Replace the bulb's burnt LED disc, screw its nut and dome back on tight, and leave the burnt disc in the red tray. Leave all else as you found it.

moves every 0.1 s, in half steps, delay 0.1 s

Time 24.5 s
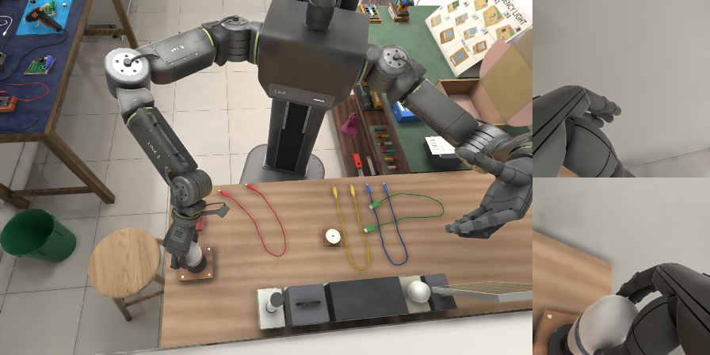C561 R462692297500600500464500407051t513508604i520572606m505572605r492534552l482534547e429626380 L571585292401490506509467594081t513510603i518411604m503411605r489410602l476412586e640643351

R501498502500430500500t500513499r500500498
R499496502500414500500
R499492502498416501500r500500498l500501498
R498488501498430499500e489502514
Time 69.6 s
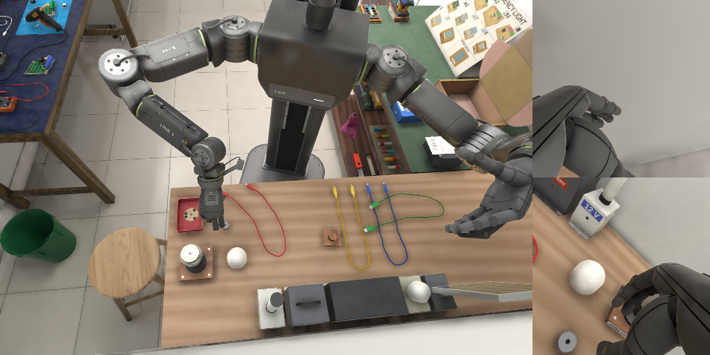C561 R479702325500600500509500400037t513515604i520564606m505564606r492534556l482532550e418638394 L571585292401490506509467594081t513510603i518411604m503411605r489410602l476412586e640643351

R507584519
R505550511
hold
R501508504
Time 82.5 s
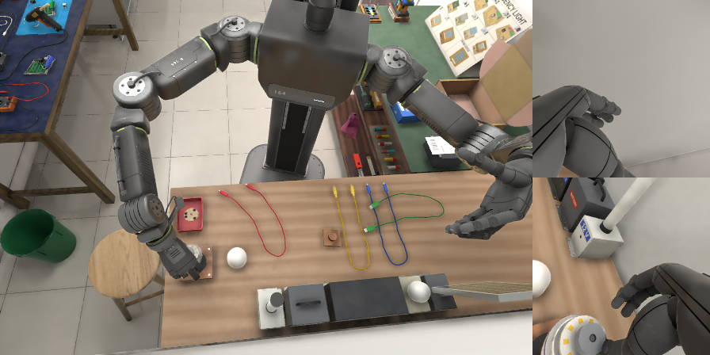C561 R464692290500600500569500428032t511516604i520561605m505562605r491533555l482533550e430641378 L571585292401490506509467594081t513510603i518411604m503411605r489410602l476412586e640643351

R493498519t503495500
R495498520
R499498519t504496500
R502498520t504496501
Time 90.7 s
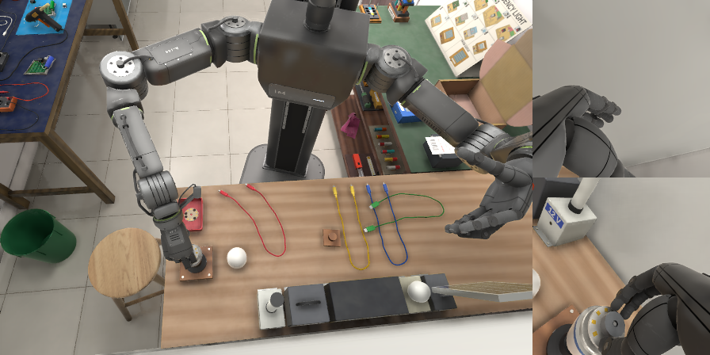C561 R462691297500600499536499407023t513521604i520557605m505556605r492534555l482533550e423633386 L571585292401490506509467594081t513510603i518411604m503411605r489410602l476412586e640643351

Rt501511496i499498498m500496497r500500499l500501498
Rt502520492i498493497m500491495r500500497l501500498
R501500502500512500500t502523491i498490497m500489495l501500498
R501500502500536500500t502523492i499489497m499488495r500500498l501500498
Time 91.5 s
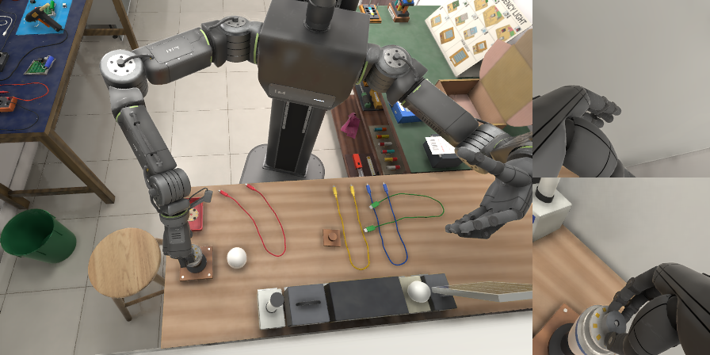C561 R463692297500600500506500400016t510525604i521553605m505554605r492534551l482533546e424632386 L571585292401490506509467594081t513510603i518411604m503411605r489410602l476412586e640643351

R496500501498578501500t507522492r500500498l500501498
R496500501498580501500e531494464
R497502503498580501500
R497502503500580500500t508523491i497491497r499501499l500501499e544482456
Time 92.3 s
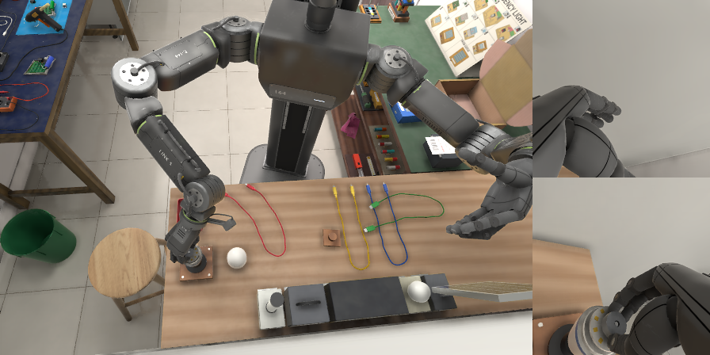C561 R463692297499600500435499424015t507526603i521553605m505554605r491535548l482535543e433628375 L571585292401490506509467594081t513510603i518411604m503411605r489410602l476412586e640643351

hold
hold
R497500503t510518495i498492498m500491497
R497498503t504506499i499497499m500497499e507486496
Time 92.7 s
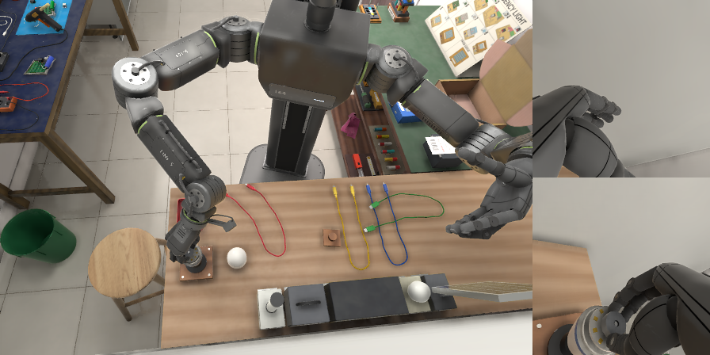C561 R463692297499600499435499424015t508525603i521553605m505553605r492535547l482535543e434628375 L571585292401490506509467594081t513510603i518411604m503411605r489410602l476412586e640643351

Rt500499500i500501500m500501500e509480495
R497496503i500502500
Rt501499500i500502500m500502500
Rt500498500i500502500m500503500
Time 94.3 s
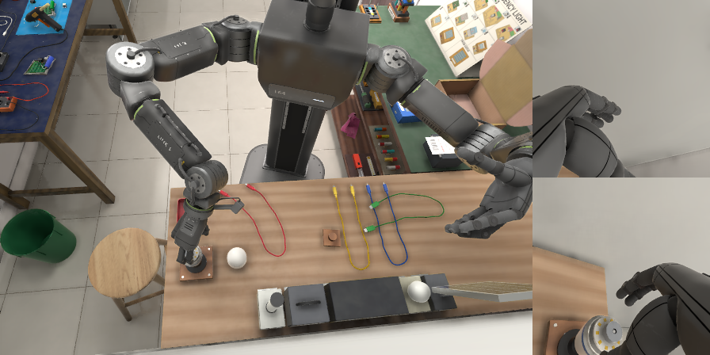C561 R471682299499600500457499410067t513500605i520579606m506579606r492534555l482533549e433620378 L571585292401490506509467594081t513510603i518411604m503411605r489410602l476412586e640643351

R586514515501452498500m500501500
R579528513501452498500
R566548512499452498500
R553568510499452498500
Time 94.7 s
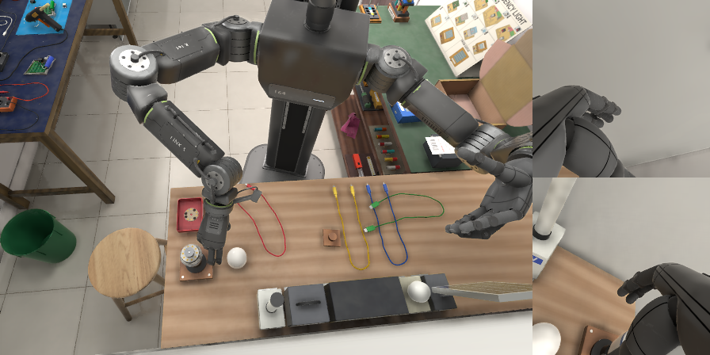C561 R486686301500600500486500401071t512498605i520581606m506581605r492534555l482533550e435622375 L571585292401490506509467594081t513510603i518411604m503411605r489410602l476412586e640643351

R542586509500452500500
R531600508500454500500e506550486
R523600508500458500500
R514586506499466498500
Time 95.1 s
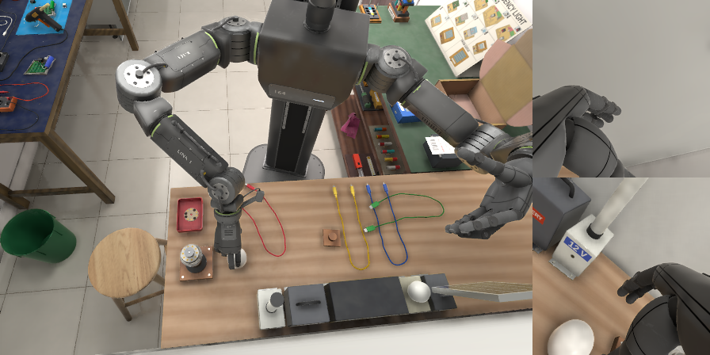C561 R492698302499600501509501400071t512498605i520581606m506581605r492534555l482533550e436627373 L571585292401490506509467594081t513510603i518411604m503411605r489410602l476412586e640643351

R510560505499476498500
R505532503
hold
hold
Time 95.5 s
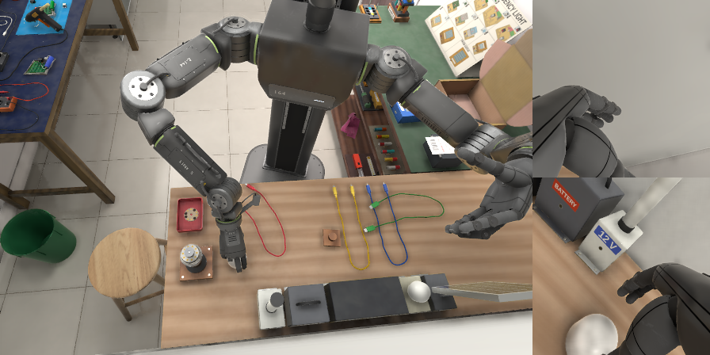C561 R493708302500600500522500402071t512498605i520581606m506581605r492534555l482533550e437633372 L571585292401490506509467594081t513510603i518411604m503411605r489410602l476412586e640643351

hold
R499500502
R499502502
R494520502
R490538501
R487548500
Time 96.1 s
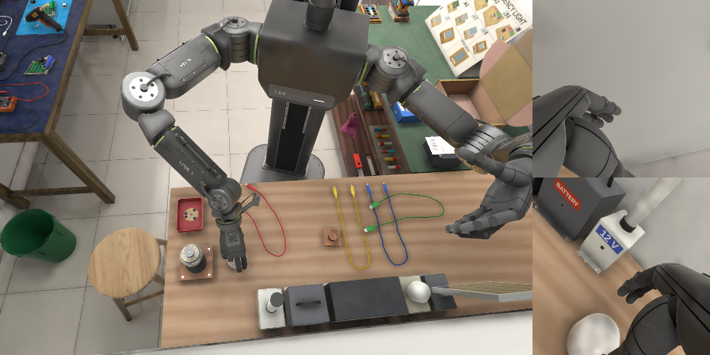C561 R493709302500600500522500403071t512498605i520581606m506581605r492534555l482533550e437634372 L571585292401490506509467594081t513510603i518411604m503411605r489410602l476412586e640643351

R490548501
R494542500
R497536503
R499522502
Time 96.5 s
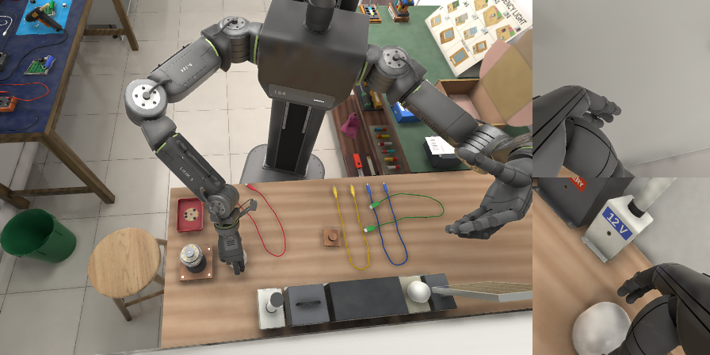C561 R492717302500600500522500403071t512498605i520581606m506581605r492534555l482533550e437639371 L571585292401490506509467594081t513510603i518411604m503411605r489410602l476412586e640643351

hold
hold
Rt500502500i500498500m500497500
Rt500508500i500493500m500492500
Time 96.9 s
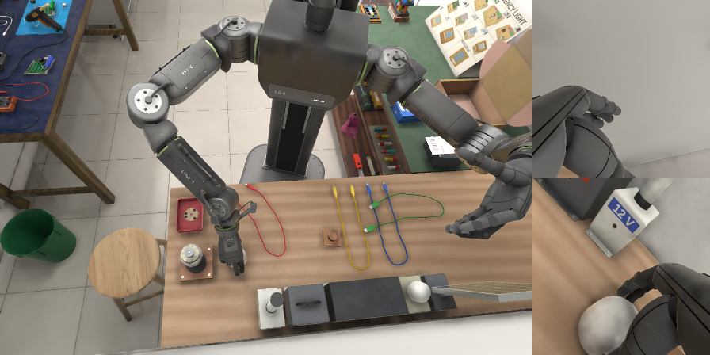C561 R492720302500600500522500403071t512498605i520581606m506581605r492534555l482533550e437641371 L571585292401490506509467594081t513510603i518411604m503411605r489410602l476412586e640643351

Rt500511500i500489500m500488500
Rt500511500i500489500m500489500
Rt500502500i500499500m500499500
Rt501507500i500501500m500498499r500500498l500500498
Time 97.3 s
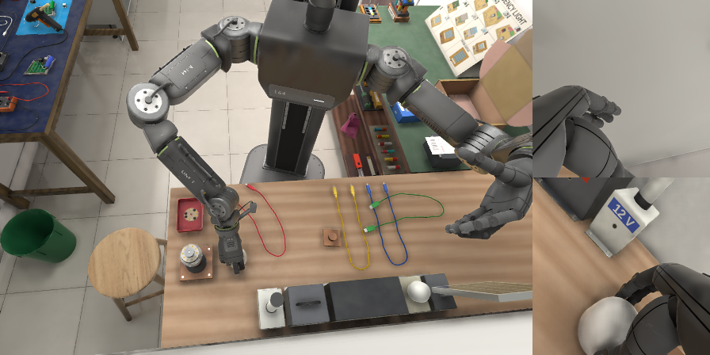C561 R492720302500600500522500403052t512506605i520571606m506571606r492534555l482533550e437641371 L571585292401490506509467594081t513510603i518411604m503411605r489410602l476412586e640643351

Rt501511500i500499500m500497499l501500498
Rt500509500i500497500m500496499r500500497l501500498
Rt500509499i499494499m500493499l501500498
Ri499494500r500500498
Rr500500498l500500498
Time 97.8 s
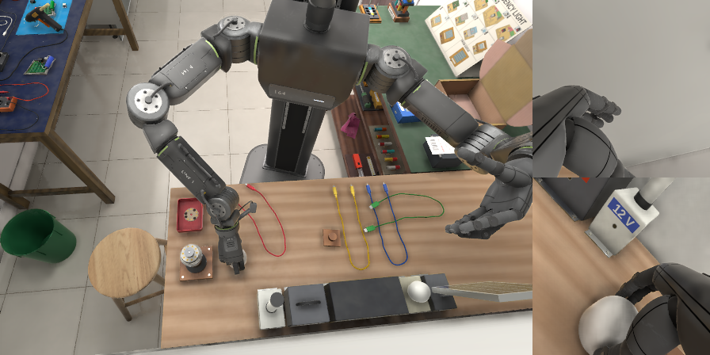C561 R492720302500600500522500403052t513508605i520572605m506572605r492534553l483533548e437641371 L571585292401490506509467594081t513510603i518411604m503411605r489410602l476412586e640643351

Rt500510499i500496500r500500498l500500498
hold
R498484501500496500500r500500498l500501498e501482498
R494458502500492500500e496464501
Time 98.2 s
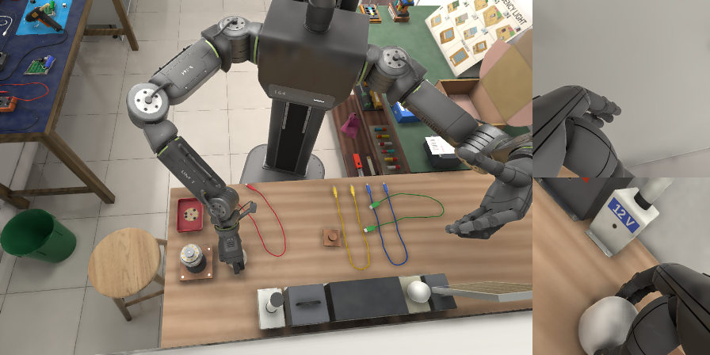C561 R492720302500600500522500403051t513507604i520571605m506571605r492534550l482533545e437641371 L571585292401490506509467594081t513510603i518411604m503411605r489410602l476412586e640643351

R490424501500486500500e492442507
R485394500500480500500r500501498l500501499e482428518
R485376500500476500500e482416524
R484366501500474500500
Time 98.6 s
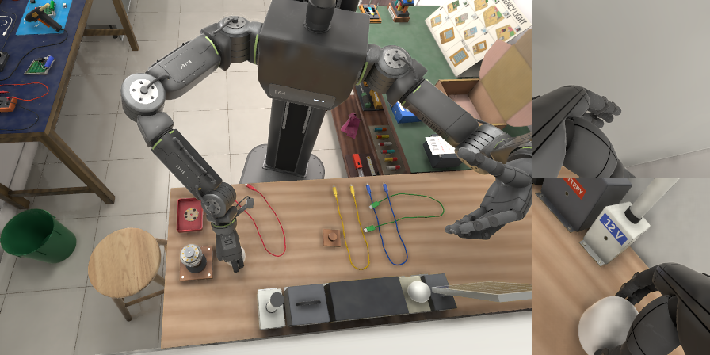C561 R491710301500600500528500404051t513507604i520571605m506571605r492534548l482534544e436634372 L571585292401490506509467594081t513510603i518411604m503411605r489410602l476412586e640643351

R477364500500472500500
R462368499500472500500r499501499
R438388495500468500500
R409418489499466498500
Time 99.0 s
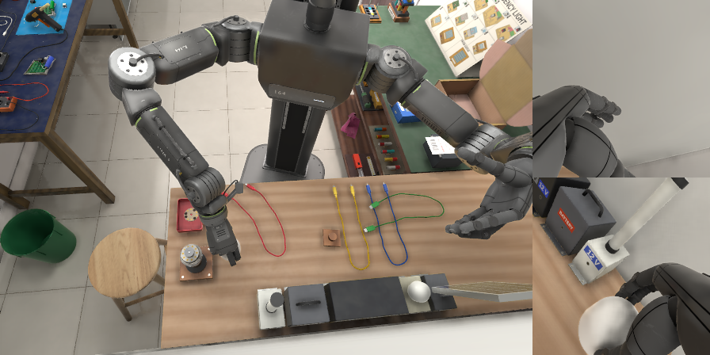C561 R487689301499600500542500409051t513507604i520571605m506571605r492535547l482535543e432622378 L571585292401490506509467594081t513510603i518411604m503411605r489410602l476412586e640643351

R388452487499464498500
R377482484500466500500
R395508489500470500500
R431530493500476500500e494534502
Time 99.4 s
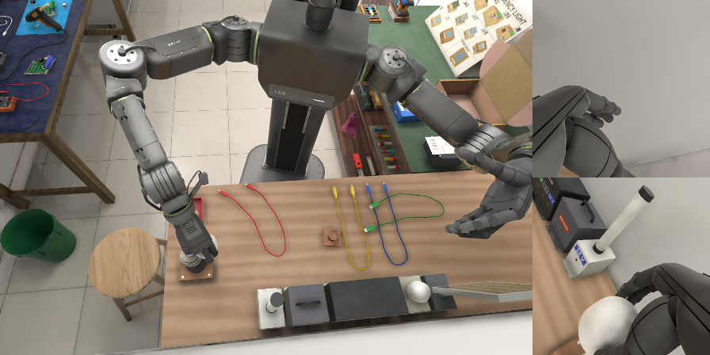C561 R471679298500600500558500419051t513507604i520571605m506571605r491536547l482535543e426625384 L571585292401490506509467594081t513510603i518411604m503411605r489410602l476412586e640643351

R466536499e500526494
hold
R496512501
hold
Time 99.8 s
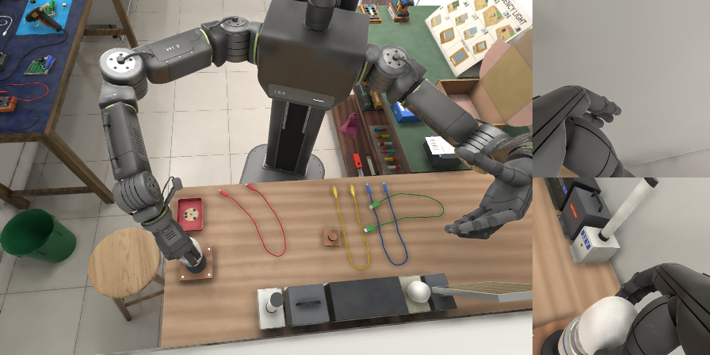C561 R462684297501600500566500425051t513507604i520571605m506571605r491536547l482535543e425630384 L571585292401490506509467594081t513510603i518411604m503411605r489410602l476412586e640643351

hold
hold
R501510504
R501522504
R501530504
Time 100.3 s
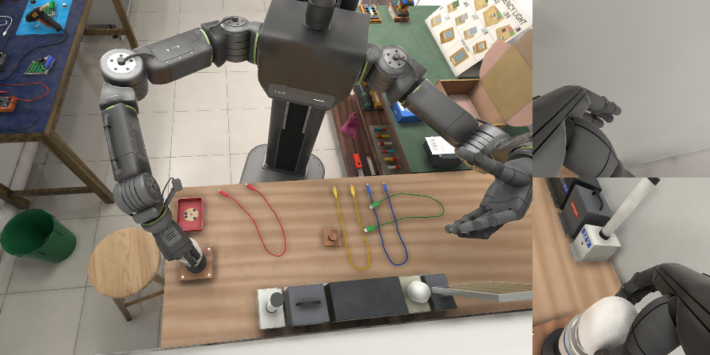C561 R462684297500600500566500425051t513507604i520571605m506571605r491536547l482535543e425630384 L571585292401490506509467594081t513510603i518411604m503411605r489410602l476412586e640643351

R501528502
R501524502
R501518502
R501514502
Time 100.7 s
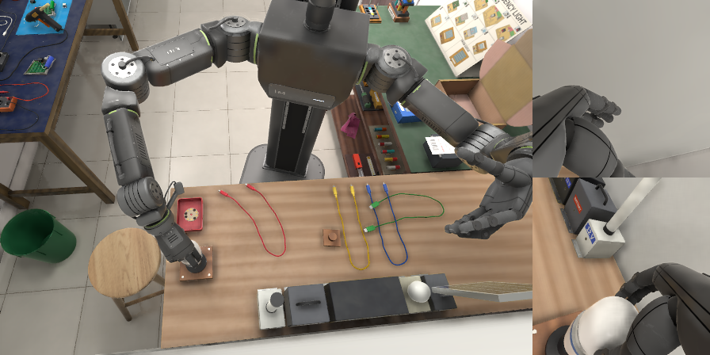C561 R462689297500600500566500425051t513507604i520571605m506571605r491536547l482535543e425632384 L571585292401490506509467594081t513510603i518411604m503411605r489410602l476412586e640643351

R501512502500504500500
R501508502500534500500
R501504502500568500500e500454506
R499500502498596501500
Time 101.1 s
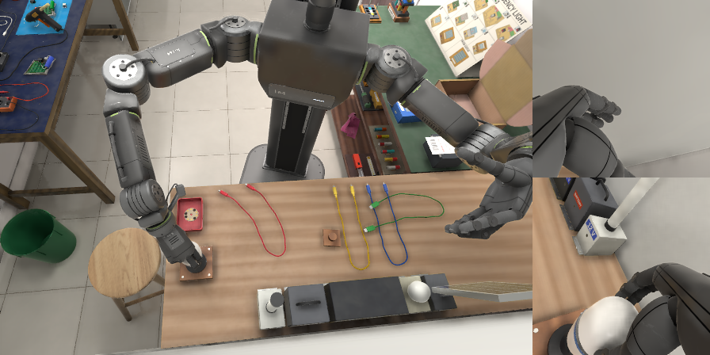C561 R463692297500600501560501420051t513507604i520571605m506571605r491536547l482535543e425631384 L571585292401490506509467594081t513510603i518411604m503411605r489410602l476412586e640643351

R499500502498606501500
R501500502498610499500
R501500502498612499500e533462472
R501498502498616499500
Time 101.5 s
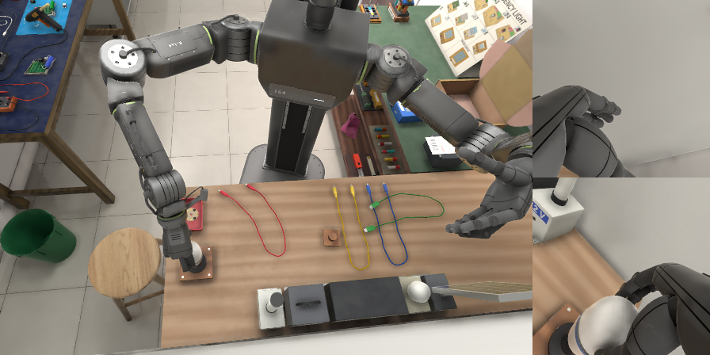C561 R463692297499600501514501401051t512508604i520571605m506571605r491536547l482535543e427623384 L571585292401490506509467594081t513510603i518411604m503411605r489410602l476412586e640643351

R499498502498610501500t501507500i499497500m500495500
R498498501498584501500t500502500i500499500m500498500
R498498501498552501500t500499500i500501500m500501500
R499500502500528500500t500499500
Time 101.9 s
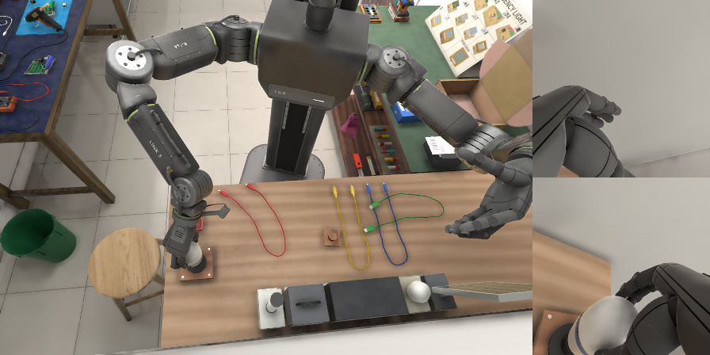C561 R463692297500600500457500410052t512507604i520572605m506572605r491536547l482535543e432620378 L571585292401490506509467594081t513510603i518411604m503411605r489410602l476412586e640643351

R499500502500514500500t500499500i500502500m500502500
Rt500498500i500503500m500503500
R501498502500504500500t500494500i500506500m500506500r500499501l500500501
Rr500498503l500499503
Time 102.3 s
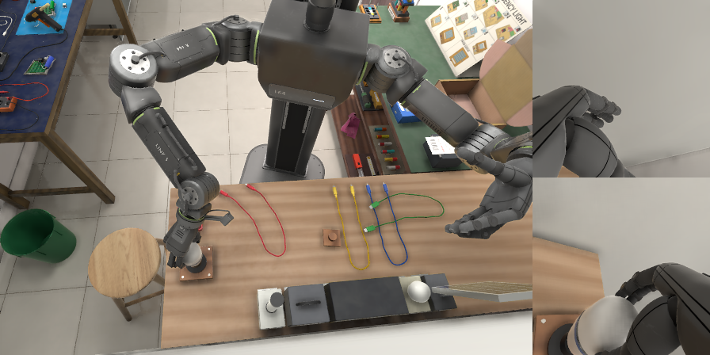C561 R462692297500600500446500416057t512505604i520574605m506574605r491536547l482535543e434620376 L571585292401490506509467594081t513510603i518411604m503411605r489410602l476412586e640643351

Rr500499505
Rt501499500l501498503
Rr500500502l501499503
R505500488500496500500m499500500r500500502l501499502
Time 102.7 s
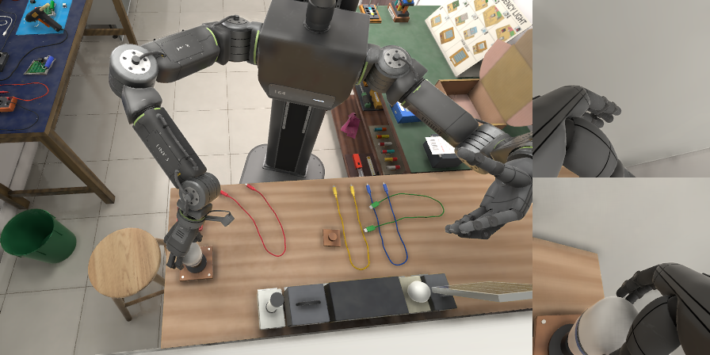C561 R463692297500600500445500416066t512500604i520578605m506579605r491534551l482533546e434620376 L571585292401490506509467594081t513510603i518411604m503411605r489410602l476412586e640643351

R514500463500492500500
R518500439500486500500r500500502l500500502e541508463
R512500428500484500500e545514460
R494498431498482501500r500500502
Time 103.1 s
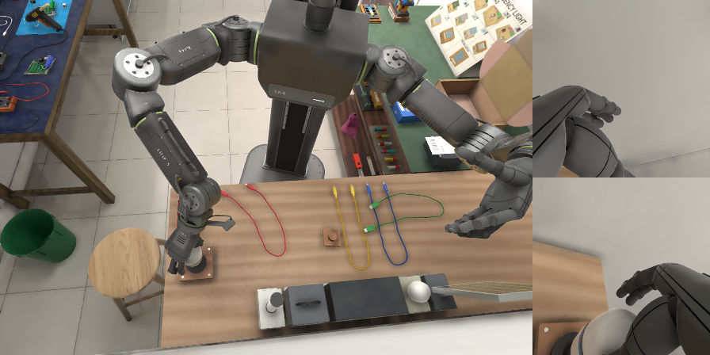C561 R464692293500600500448500414068t512498604i520579605m505579605r491534554l482532549e437621373 L571585293401490506509467594081t513510603i518411604m503411605r489410602l476412586e640643351

R472498439498482501500t498504501
R452498458498482501500
R439500478498482501500t496504501
R435500506498482501500t493503500
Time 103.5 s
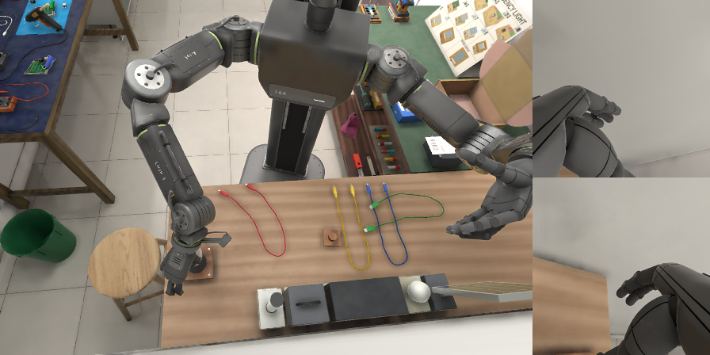C561 R461692281500600501458501409066t518500605i520579605m505579605r491534555l482533550e441624370 L571585292401490506509467594081t513510603i518411604m503411605r489410602l476412586e640643351

R440502530498480501500t491500499
R459500552500480500500t493497499
R481500564500480500500t495494499e450490550
R507498567500480500500t498492499e460486543
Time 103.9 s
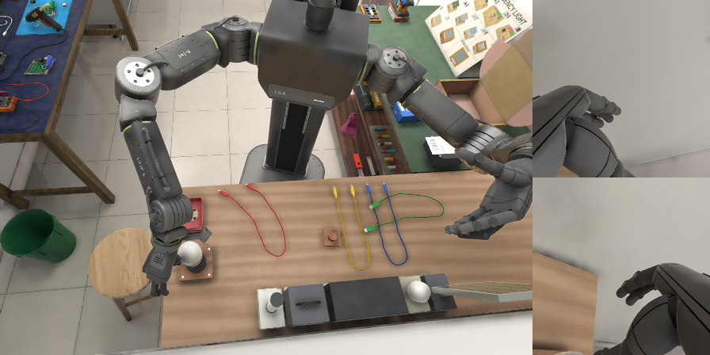C561 R453692284500600500466500406060t511506605i520579605m505579605r491534555l482533550e435625374 L571585292401490506509467594081t513510603i518411604m503411605r489410602l476412586e640643351

R532498561500482500500t500492499e472486533
R553498547500482500500t502493499e488490516
R566500527502482499500t504495499e505494496
R571500502502482499500t505497500e521496479
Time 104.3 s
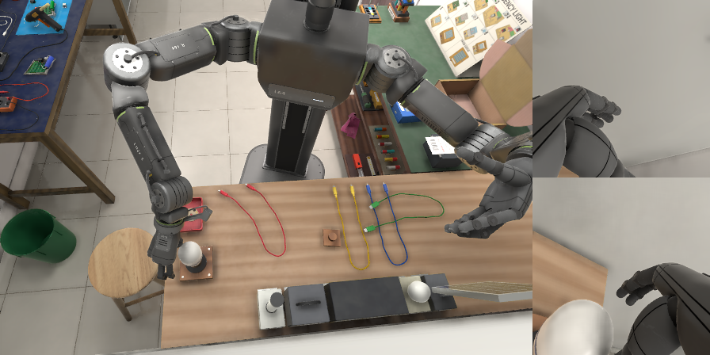C561 R456692293499600500476499403067t507499604i520579605m505579605r491534555l482533550e429623381 L570585293401490506509467594081t513510603i518411604m503411605r489410602l476412586e640643351

R568500476502482499500t506500501
R556498457500482500500
R535498442499482498500t504504501
R509498437499482498500t502506501
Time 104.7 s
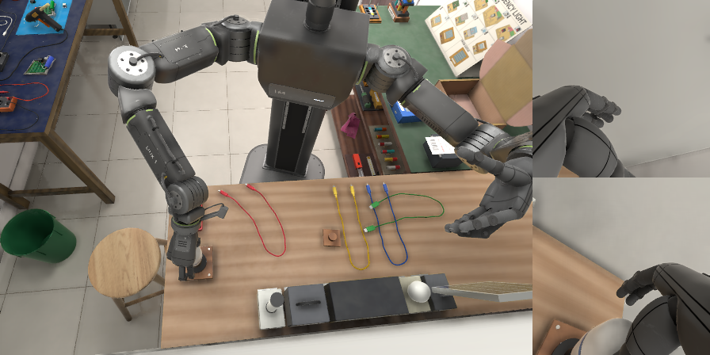C561 R467692292499600501486500401073t513493603i520579605m505579605r491534555l482533550e433623376 L571585293401490506509467594081t513510603i518411604m503411605r489410602l476412586e640643351

R482500439498482499500t501508501
R460498449498482501500t499510501
R442500467498482501500t496510501
R434500494498482501500t492507501
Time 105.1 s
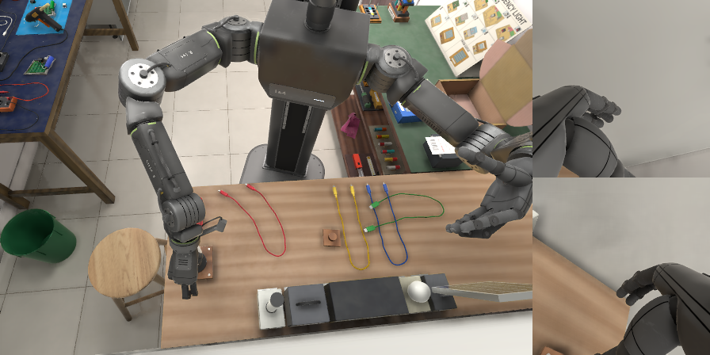C561 R467692282500600501496501400068t520498604i520579605m505579605r491534555l482533550e438626371 L571585292401490506509467594081t513510603i518411604m503411605r489410602l476412586e640643351

R434500525498482501500t493502500e463510530
R451498547498482501500t495499500e455496544
R471498567500482500500t497496500
R498498571500482500500t499495500
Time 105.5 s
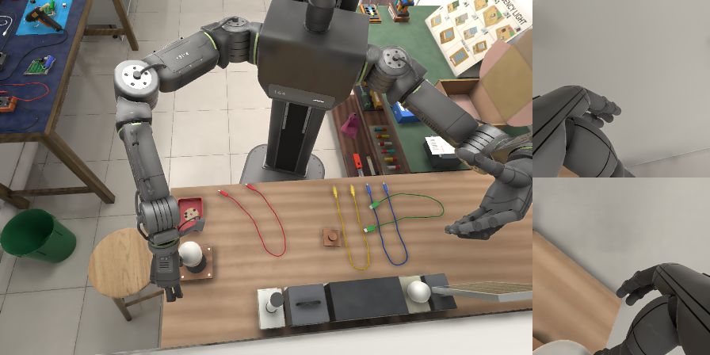C561 R457692282500600500506500400060t511506605i520579605m505579605r491534555l482533550e433628375 L571585292401490506509467594081t513510603i518411604m503411605r489410602l476412586e640643351

R524500570502482499500t501494499
R548500557500480500500t503492499
R568500541502482499500t506489499
R580500518502482499500t511487500
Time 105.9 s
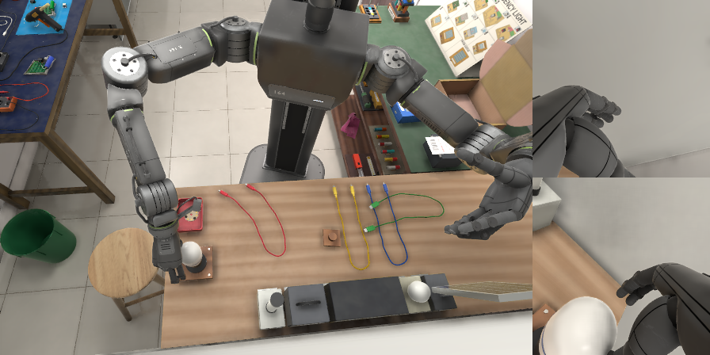C561 R458692292499600500517500401058t503508604i520579605m505579605r491534555l482533550e427626382 L570585292401490506509467594081t513510603i518411604m503411605r489410602l476412586e640643351

R586498494501482498500t517484501
R580496473501482498500t526485502e546504449
R565496452499484498500t534493504
R547494438500486500500t542500507
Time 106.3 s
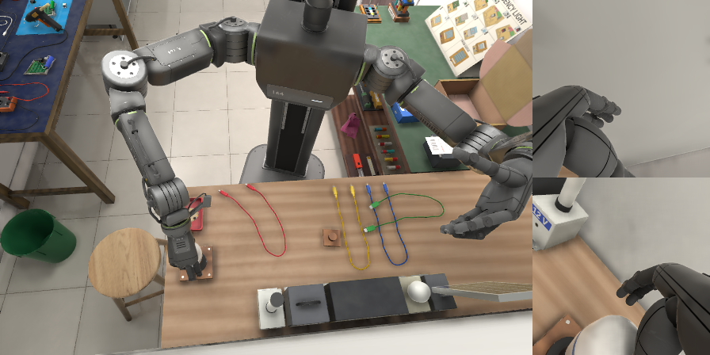C561 R467693293500600500528500404072t483494596i520579605m505579605r491534555l482533550e429627380 L569585292401490506509467594081t513510603i518411604m503411605r489410602l476412586e640643351

R525492430500486500500t544509509
R507492431500486500500t543518509
R513502494501500502500t541523510i500506500m500505500 B500500500
Rt535530509
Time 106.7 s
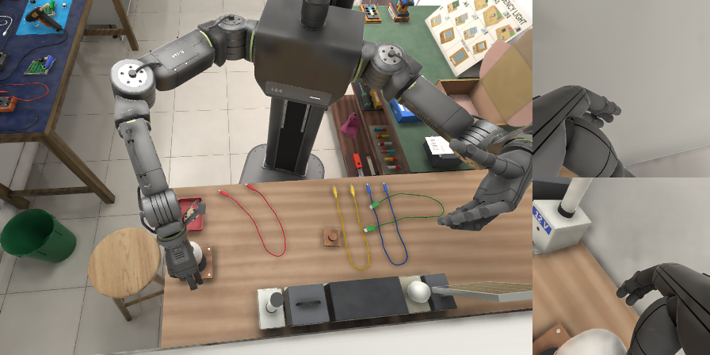C561 R465692286500600500539500408081t499476595i520579605m505579605r491534555l482533550e434632374 L568584295401490507509467594081t513510603i518411604m503411605r489410602l476412586e639643351

Rt536526507
Rt540523507 L507496508
Rt543522507
R516506504t535515507i500496500m500496500
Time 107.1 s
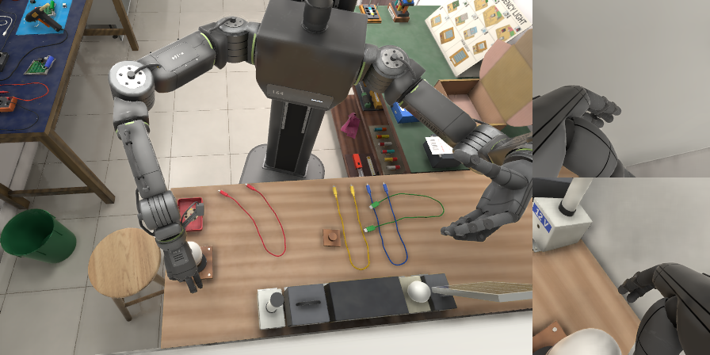C561 R465692287498600501539501408081t489490598i520585605m505584605r491534555l482533550e432630376 L569585292401490506509467594081t513510603i518411604m503411605r489410602l476412586e640643351

R484506501t527512507i500495500m500495500
R456506498t524510506i500496500
R456506498t522505506i499500500m500499500
R470508505t516509504i499498500m500497500r500500499l500500499
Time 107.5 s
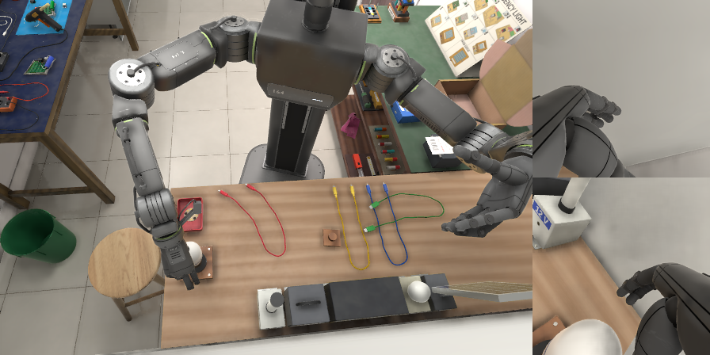C561 R463692288498600501538502408074t497493601i520580605m505579605r491534555l482533550e431631377 L570585293401490506509467594081t513510603i518411604m503411605r489410602l476412586e640643351

R491510528t510514503i500495501m500494500r500500497l501500498
R508506550t506514502e475480530
R529504562t506512501i500495500r500500498l501501498e475478530
R544504558t507498500i500503499m500505500r500500502l500500501e484476523
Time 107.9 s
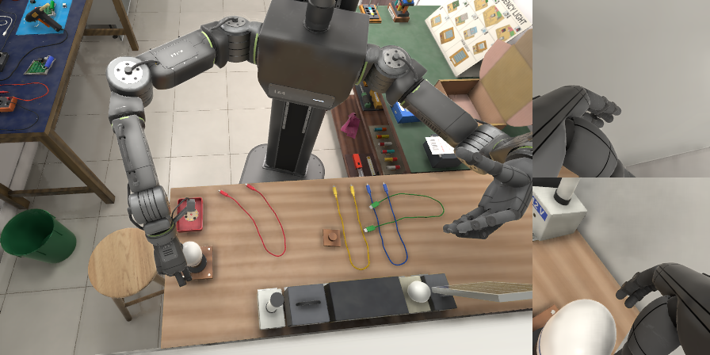C561 R459693291498600501536501407061t507502604i520576606m505574605r491534553l482533548e428631381 L570585292401490507510467594081t513510603i518411604m503411605r489410602l476412586e639643351

R541504540r500500502e491490513
Rt509493500e499496502
Rt505497500r500500501l500500501
Rt501499500r500500501
